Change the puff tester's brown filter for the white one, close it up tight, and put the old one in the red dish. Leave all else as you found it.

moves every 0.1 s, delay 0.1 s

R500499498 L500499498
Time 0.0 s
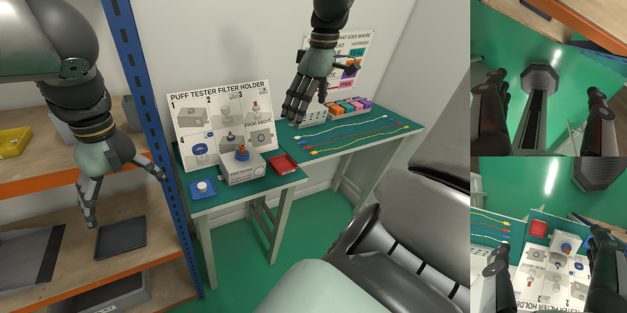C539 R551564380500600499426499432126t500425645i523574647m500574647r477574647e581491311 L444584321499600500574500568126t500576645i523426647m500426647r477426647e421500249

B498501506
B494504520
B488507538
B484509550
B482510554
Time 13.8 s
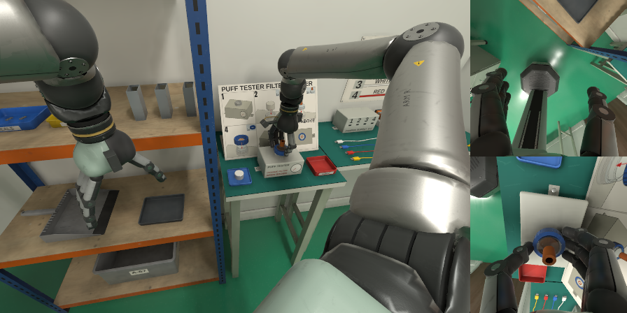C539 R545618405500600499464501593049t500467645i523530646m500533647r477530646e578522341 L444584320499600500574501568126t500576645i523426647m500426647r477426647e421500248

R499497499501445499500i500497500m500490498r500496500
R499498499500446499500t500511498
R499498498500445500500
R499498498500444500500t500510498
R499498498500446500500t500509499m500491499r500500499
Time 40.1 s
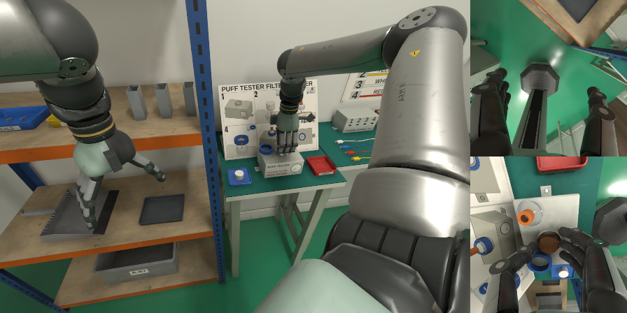C539 R545617405500600499515499401033t500474645i523524647m500524647r477524647e575518340 L444584321499600500574501568126t500576645i523426647m500426647r477426647e421500248

R500497498t500505498m500497499
R500489498
R501480498500499500500t500505499i500498500m500495499r500498500
R507475498
R515474498
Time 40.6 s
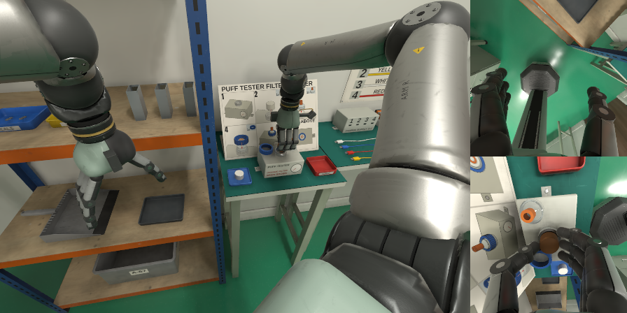C539 R545615405500600500516500401031t500476644i523522646m500525647r477522646e575516339 L444584320499600500574501568126t500576645i523426647m500426647r477426647e421500248

R529482499
R543493500i500499500m500494499
R552499500
R554500500
R552505499
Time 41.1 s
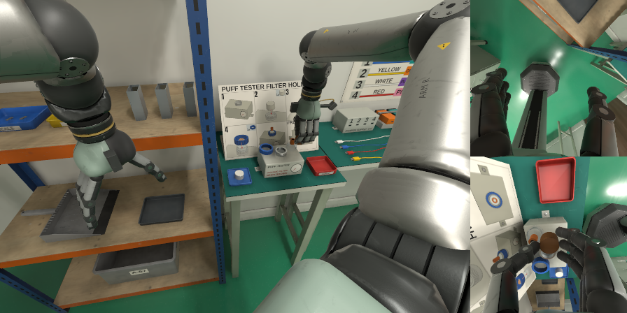C539 R561606406500600499516500401030t500477644i523520646m500525647r477521646e582514334 L444584321499600500574500568126t500576645i523426647m500426647r477426647e421500248

R548512499
R537524499
R524533499
R512531499
R503522499
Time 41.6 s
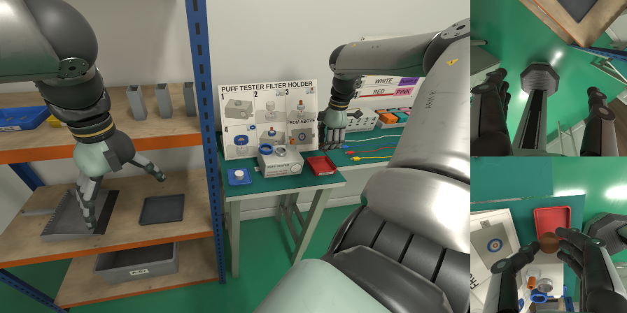C539 R586617406499600499517499401030t500477644i523519646m500525647r477521646e589521333 L444584321499600500574500568126t500576645i523426647m500426647r477426647e420500248

R500511498
R499502498501500500500
hold
R500498498
R500500497
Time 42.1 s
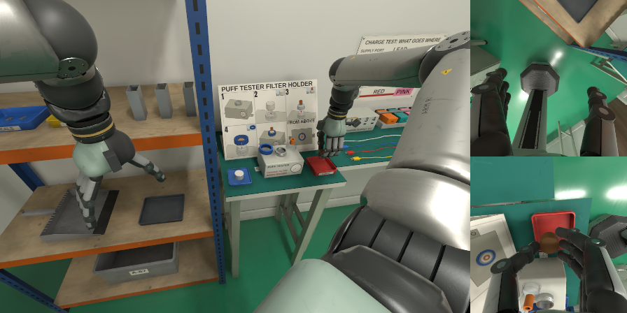C539 R587623406500600500516500401030t500477644i523519646m500525647r477521646e590525334 L444584320499600500574500568126t500576645i523426647m500426647r477426647e420500248

R500505494
R499511491e508511499
R499519491e508515500
R500525493
R500521496
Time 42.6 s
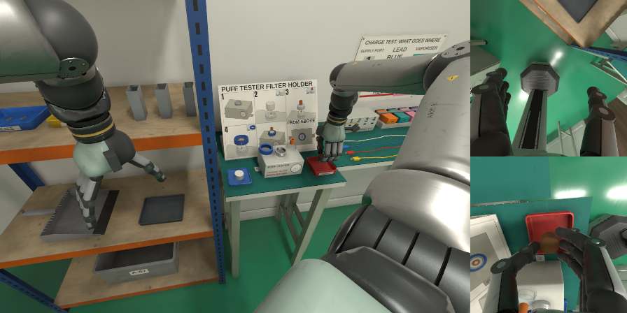C539 R587628404500600500516500401030t500477644i523519646m500525647r477521646e594528333 L444583321499600500574501568126t500576645i523426647m500426647r477426647e420500248

R500514498
R500506498
hold
hold
hold
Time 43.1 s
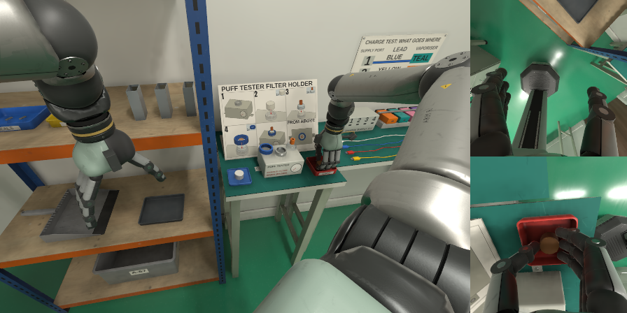C539 R587635403500600500516500401030t500477645i523519646m500524647r477521646e594532334 L444583321499600500574501568126t500576645i523426647m500426647r477426647e420500248

R500499498500501500500t500503500m500495499r500499500
Rt500501500m500498500r500499500
Rt500499500m500501500r500501500
Ri500501500
Rt500499500i500502500m500501500r500502500
R500498499t500499500m500501500r500502500
R500491498t500497500i500504500m500503500r500504500
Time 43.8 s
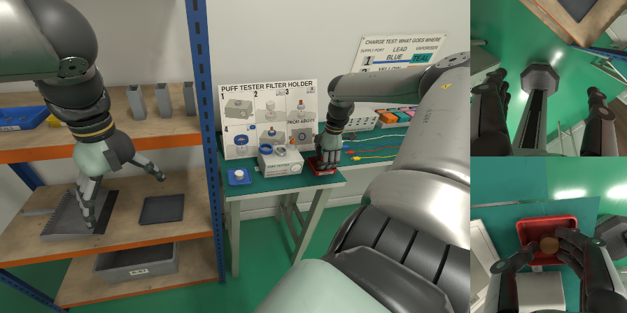C539 R587635403500600500515500401033t500475645i523520646m500526647r477521646e594532334 L444583321499600500574501568126t500576645i523426647m500426647r477426647e420500248

R500481498t500495500i500507500m500504500r500506500
R500467497m500502499
R499458497
R492454496
R483456495i500501500
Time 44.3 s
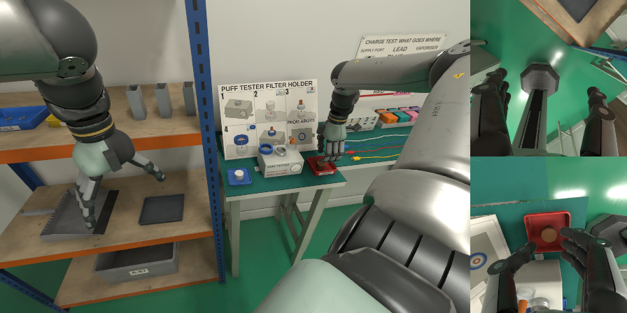C539 R587623403500600500516500401040t500471645i523527646m500529647r477527646e594525331 L444583320499600500574501568126t500576645i523426647m500426647r477426647e420500248

R471465493
R461476491
R454487491
R452495491
R451499490
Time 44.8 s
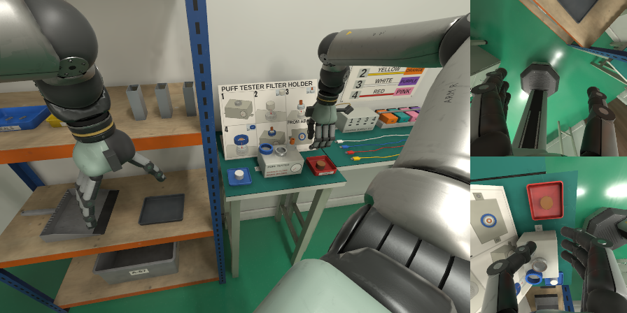C539 R569607400500600500515500401041t500470645i523528646m500529646r477528646e589515330 L444583321499600500574501568126t500576645i523426647m500426647r477426647e421500248

R451499490
R450498490
R450498491
R450499491
R450499490
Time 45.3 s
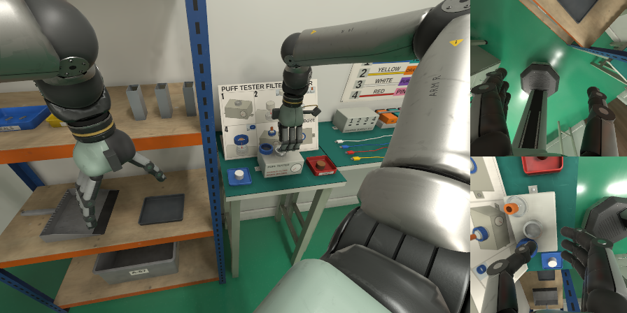C539 R545607396500600500515500401041t500470645i523528646m500529646r477528646e580512334 L444583321499600500574501568126t500576645i523426647m500426647r477426647e421500248

R451499490
R451500491
R453507491
R458516492
R470526494
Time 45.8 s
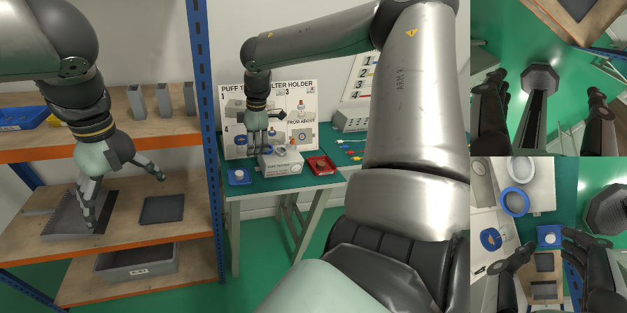C539 R515609391501600499515499401041t500470645i523528646m500529646r477528646e564510340 L444583321499600500574501568126t500576645i523426647m500426647r477426647e421500248

R482532496501500501500
R492528498
R498520498
R500510498
hold
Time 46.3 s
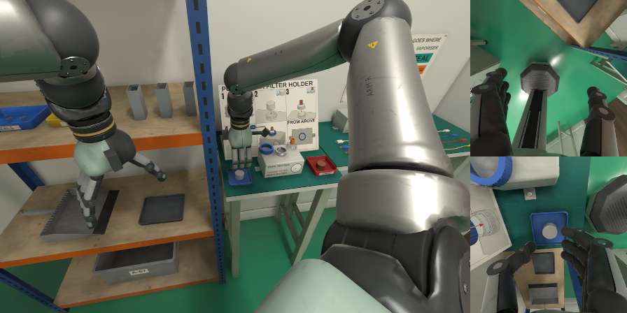C539 R505623390500600500515500401041t500470645i523528646m500529646r477528646e557515345 L444583321499600500574501568126t500576645i523426647m500426647r477426647e421500248

hold
R501504499t500498500i500502500m500502500r500503500
R501511499
R501517499t500498500
R500520499
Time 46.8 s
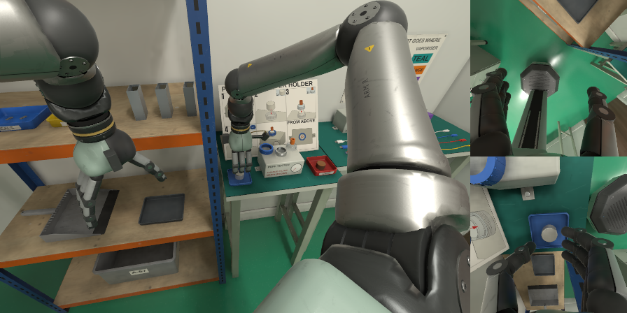C539 R506627390500600500515500401043t500469645i523529646m500530646r477530646e557517346 L444583321499600500574500568126t500576645i523426647m500426647r477426647e421500248

R501518499
R500513499
R500506498
hold
hold
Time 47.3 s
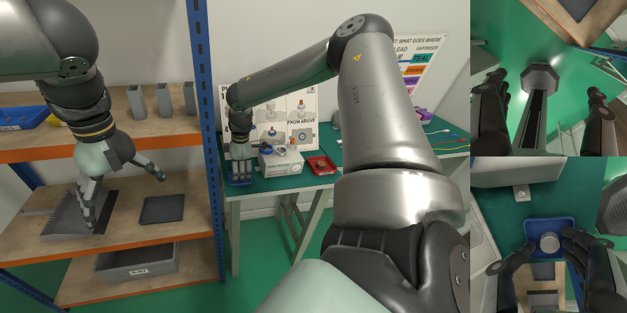C539 R506635390500600500515500401045t500468645i523530646m500530646r477531646e555521348 L444583321499600500574501568126t500576645i523426647m500426647r477426647e421500248

hold
Rt500503500i500497500m500497500r500497500
Rt500505500i500494500m500494500r500494500
Ri500496500m500490500r500491500
Rt500505500i500496500m500496500r500496500
Rt500505500i500496500m500496500r500496500
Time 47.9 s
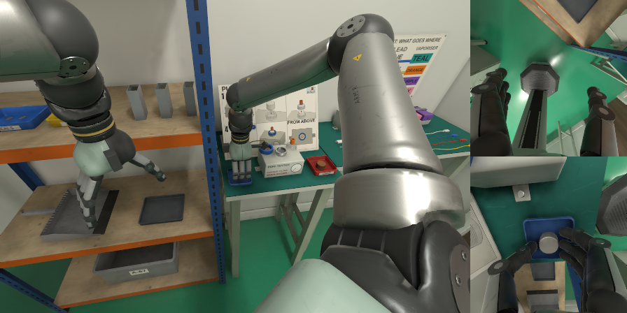C539 R506635390500600500515500401036t500472645i523526646m500525646r477525646e555521348 L444583321499600500574501568126t500576645i523426647m500426647r477426647e421500248

Rt500505500m500497500r500497500
Rt500501500i500501500m500499500r500501500
R500497499t500504499i500501500m500497499r500499500
R500490499t500504498i500500499
R500479499t500506499i500498500m500495499r500498500
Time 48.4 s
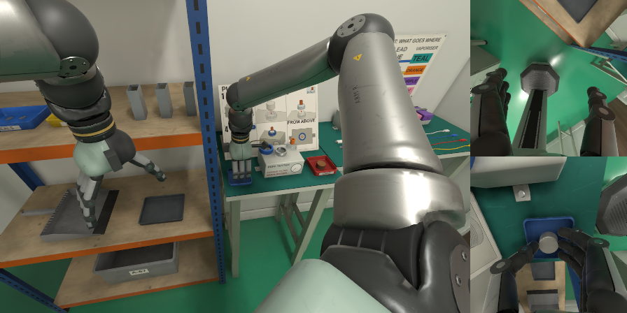C539 R506635390500600500515500401031t500475645i523523646m500524647r477522646e555521348 L444583321499600500574501568126t500576645i523426647m500426647r477426647e421500248

R502465498t500505499i500498500e506488493
R505454499t500504499
R514454503t500504499i500498500m500493499r500499500
R525458509
R537472514m500493498r500499500
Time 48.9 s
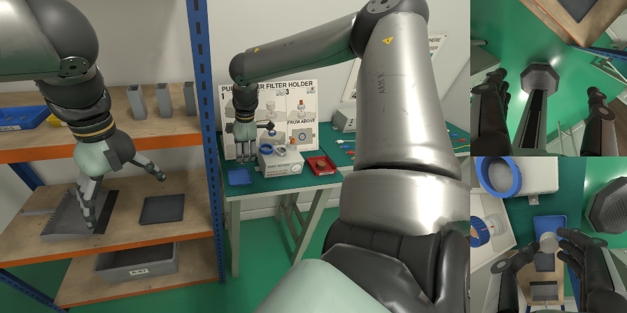C539 R510614391499600500516501401030t500476645i523521646m500524647r477520646e561513343 L444583321499600500574500568126t500576645i523426647m500426647r477426647e421500248

R546485517499499500500
R550494519
R550498519
R546500517
R540502514501500499500
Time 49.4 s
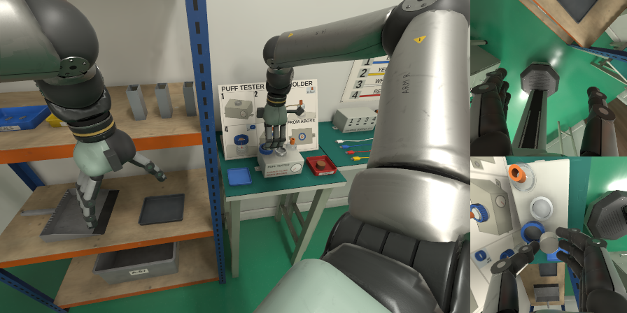C539 R535609402499600499516499401030t500476645i523520646m500524647r477520646e571512338 L444583321499600500574501568126t500576645i523426647m500426647r477426647e421500248

R526507509
R512511504
R504507500
R501501499
R500499498
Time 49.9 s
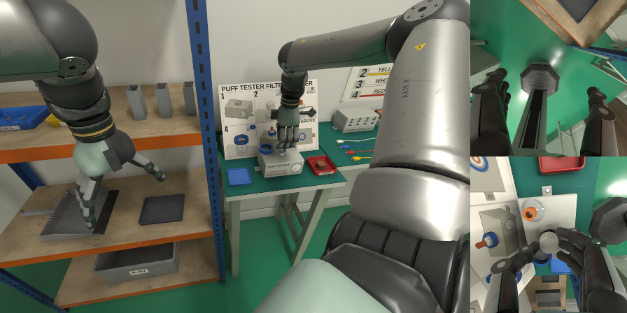C539 R545613405499600500516500401030t500476645i523520646m500524647r477520646e575515339 L444583320499600500574501568126t500576645i523426647m500426647r477426647e421500248

hold
hold
hold
R500500498
R500502498
R501505498
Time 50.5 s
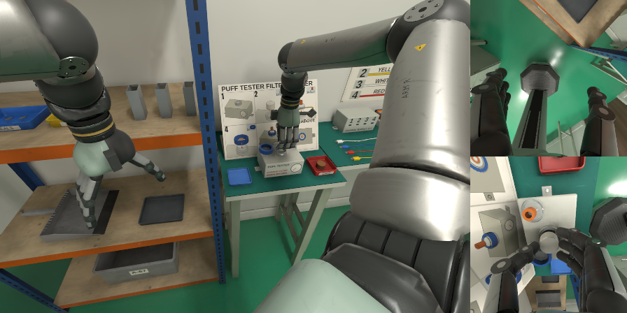C539 R545613405500600500516500401030t500476645i523520646m500524647r477520646e575515339 L444583321499600500574501568126t500576645i523426647m500426647r477426647e421500248

R500507498
R500507498
R500506498
hold
hold
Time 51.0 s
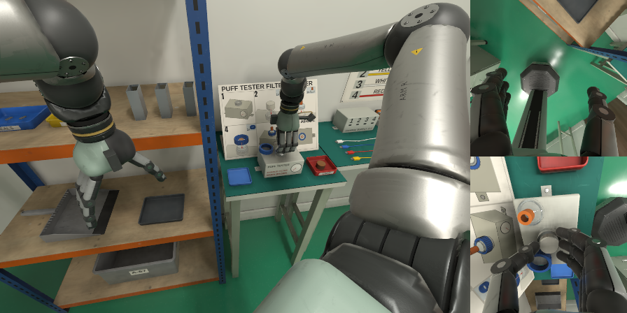C539 R545617405500600500516500401030t500476645i523520646m500524647r477520646e575517340 L444583321499600500574501568126t500576645i523426647m500426647r477426647e421500248

hold
R500499499t500503499m500494499
Rt500501500m500498500
Rt500499500m500501500
Ri500501500r500501500
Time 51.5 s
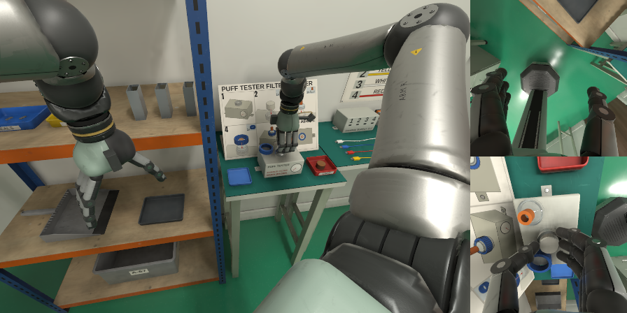C539 R545617405500600500516500401031t500476645i523520646m500524647r477520646e575517340 L444583321499600500574501568126t500576645i523426647m500426647r477426647e421500248

Rt500499500i500502500m500501500r500502500
R500498498t500499500m500501500
R500491498t500497500i500504500m500503500r500504500
R501483498500499500500t500493500i500508500m500506500r500508500
R503477500500497500500t500492500i500509501m500507500r500510501
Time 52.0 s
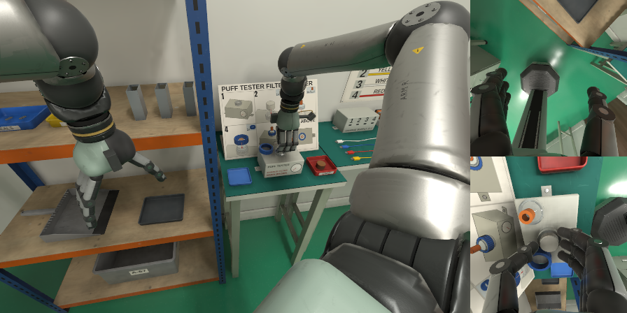C539 R545615405500600500517500401036t500473645i523523646m500527647r477523646e575516339 L444583320499600500574501568126t500576645i523426647m500426647r477426647e421500248

R506477502500494500500m500504500
R509484505500489500500i500504500r500504500
R512492508500485499500i500502500
R514497509500484499500
R513498509500484500500
